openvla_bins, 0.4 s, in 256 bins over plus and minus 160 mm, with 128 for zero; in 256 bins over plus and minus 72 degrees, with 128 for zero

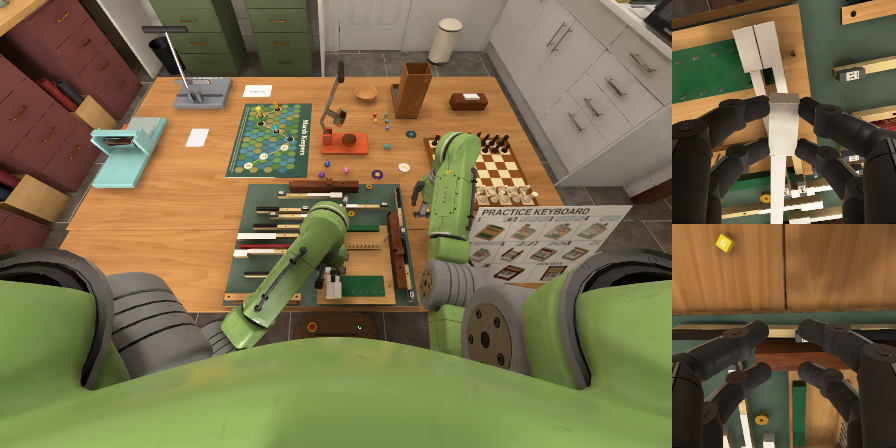R 279 -52 738, 0 45 89, 0 89 -45, 21, tips 18 -18 146, 18 18 147, -18 18 147, -18 -18 147. L -23 115 636, -2 43 90, -98 -20 8, 16, tips 18 16 145, 18 -16 146, -18 -17 146, -18 15 146. Base. Head 0 63. Camera 1568, 0 -45 -89

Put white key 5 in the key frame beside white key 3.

128 128 128 128 128 128 43 128 128 128 128 128 128 128 128 128 128 128 128 163 165 127 128 119 111 2 128 128 128 128 128 128 128 128 128 128 128 128 128 128 128 128 128
